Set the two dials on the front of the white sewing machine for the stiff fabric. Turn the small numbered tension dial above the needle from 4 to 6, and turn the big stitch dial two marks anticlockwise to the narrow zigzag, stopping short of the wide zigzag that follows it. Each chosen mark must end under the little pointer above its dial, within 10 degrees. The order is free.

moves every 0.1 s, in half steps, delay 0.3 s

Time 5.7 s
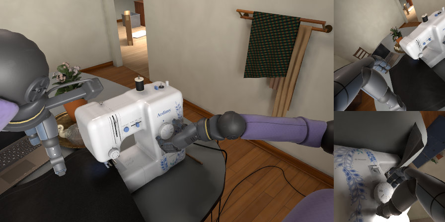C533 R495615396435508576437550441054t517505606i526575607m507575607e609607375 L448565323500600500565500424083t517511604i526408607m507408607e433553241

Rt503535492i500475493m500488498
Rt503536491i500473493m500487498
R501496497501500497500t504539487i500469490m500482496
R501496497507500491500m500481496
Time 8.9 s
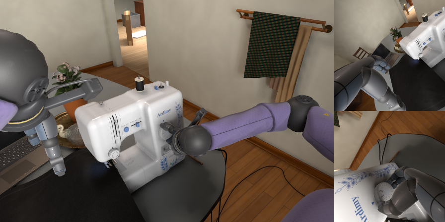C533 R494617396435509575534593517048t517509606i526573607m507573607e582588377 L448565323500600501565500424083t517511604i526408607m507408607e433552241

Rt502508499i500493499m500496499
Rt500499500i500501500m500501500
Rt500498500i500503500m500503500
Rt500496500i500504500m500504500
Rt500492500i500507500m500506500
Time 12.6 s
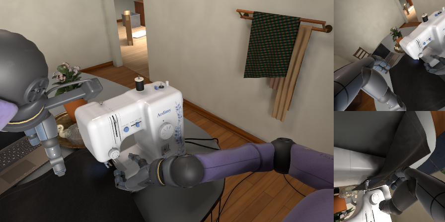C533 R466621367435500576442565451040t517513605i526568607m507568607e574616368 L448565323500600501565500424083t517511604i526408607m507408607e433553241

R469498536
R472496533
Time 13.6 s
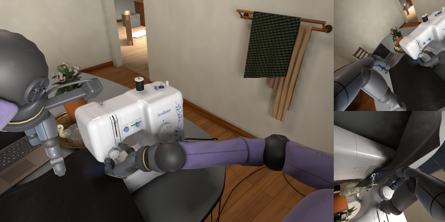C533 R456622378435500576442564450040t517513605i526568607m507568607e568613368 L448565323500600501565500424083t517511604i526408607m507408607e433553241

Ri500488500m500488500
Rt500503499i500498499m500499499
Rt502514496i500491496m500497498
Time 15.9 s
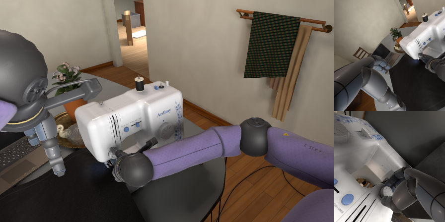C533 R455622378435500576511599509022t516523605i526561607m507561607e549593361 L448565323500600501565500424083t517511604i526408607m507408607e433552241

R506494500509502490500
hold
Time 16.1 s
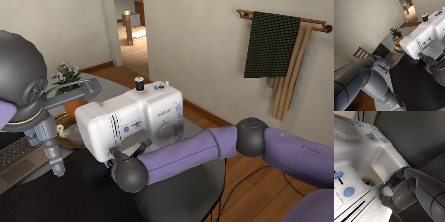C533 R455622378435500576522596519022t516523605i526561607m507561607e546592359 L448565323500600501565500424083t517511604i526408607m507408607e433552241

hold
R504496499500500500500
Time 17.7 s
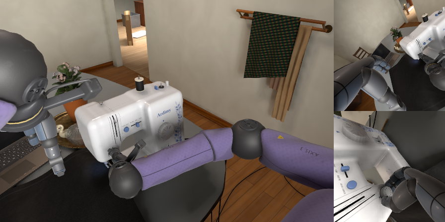C533 R455622378435501576531591526024t516522605i526561607m507561607e543591356 L448565323500600501565500424083t517511604i526408607m507408607e433552241

Rt501494501i500502500m500503500
Rt501499500i500499500m500499500
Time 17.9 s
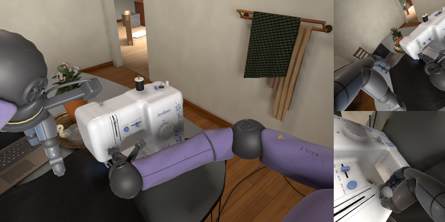C533 R455622378435500576531591526028t516520605i526564607m507564607e543591356 L448565322500600501565500424083t517511604i526408607m507408607e433552241

R505496496t501501500
R512496493
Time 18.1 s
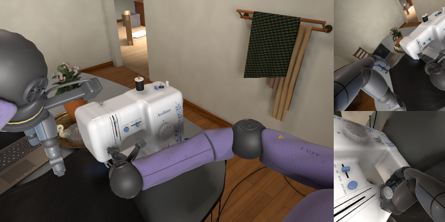C533 R456622378435500576531591526038t516515605i526568606m507568606e543591356 L448565322500600501565500424083t517511604i526408607m507408607e433552241

R520494481t500489500i500510500m500510500
R532494466503500501500t500478500i500523500m500522500
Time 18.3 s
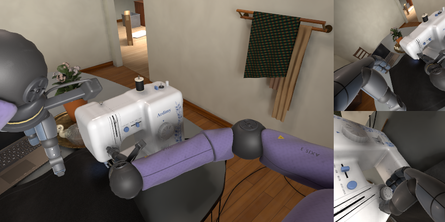C533 R455622378435500576531591526040t516513605i526568606m507568606e543591356 L448565323500600501565500424083t517511604i526408607m507408607e433553241

R543492451t500477499i500523500m500522500
R553488443t500484498m500516500
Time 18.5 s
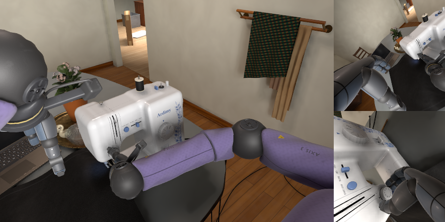C533 R456622378435500576531591526038t517514605i526567606m507567606e544591357 L448565323500600501565500424083t517511604i526408607m507408607e433553241

R555482437
R553478438
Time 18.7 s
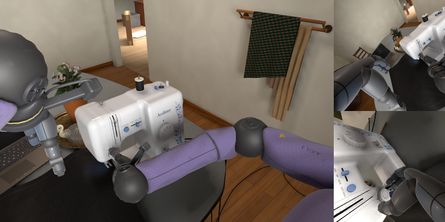C533 R459621374435500576531591527056t517505606i526576607m507576607e545591358 L448565323500600501565500424083t517511604i526408607m507408607e433553241

R548476442m500501500
R539478457
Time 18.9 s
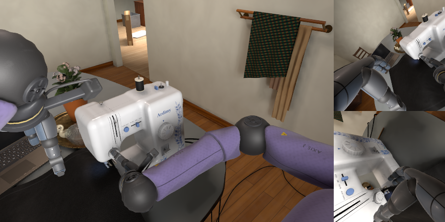C533 R465621368435499576531591527083t517491605i526590607m507590607e547590360 L448565323500600501565500424083t517511604i526408607m507408607e433553241

R527484470
R516488481
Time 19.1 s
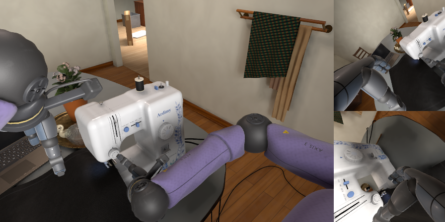C533 R470619361435499576530591527083t517489604i526592607m507592607e548590361 L448565323500600501565500424083t517511604i526408607m507408607e433553241

R509492490
R505494496
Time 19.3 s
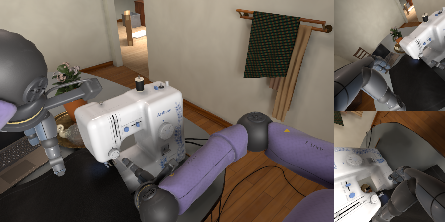C533 R474617356435499576531591527083t517489604i526592607m507592607e548589361 L448565322500600501565500424083t517511604i526408607m507408607e433553241

hold
hold
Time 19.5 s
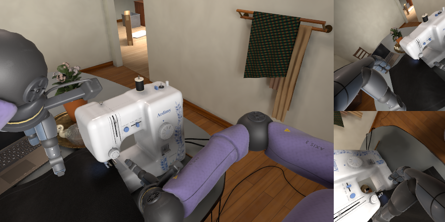C533 R476616354435499576531591527083t517489604i526592607m507592607e548589361 L448565323500600501565500424083t517511604i526408607m507408607e433553241

R502498499
hold
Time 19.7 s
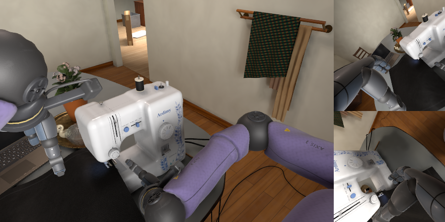C533 R477615354435499576531591527083t517489604i526592607m507592607e548589361 L448565323500600501565500424083t517511604i526408607m507408607e433553241

hold
hold
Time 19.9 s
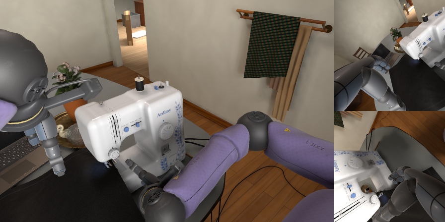C533 R477615354436499576531591527083t517489604i526592607m507592607e548589361 L448565323500600501565500424083t517511604i526408607m507408607e433553241

hold
hold
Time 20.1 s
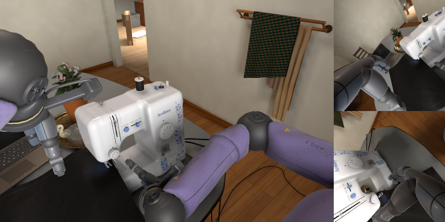C533 R477615354435499576531591527083t517489604i526592607m507592607e548589361 L448565323500600501565500424083t517511604i526408607m507408607e433553241

hold
hold
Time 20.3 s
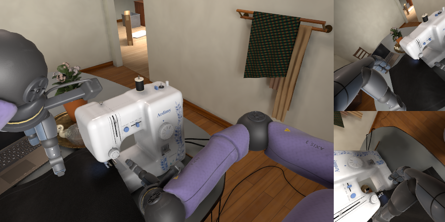C533 R477615354435499576531591527083t517489604i526592607m507592607e548589361 L448565323500600501565500424083t517511604i526408607m507408607e433553241

done
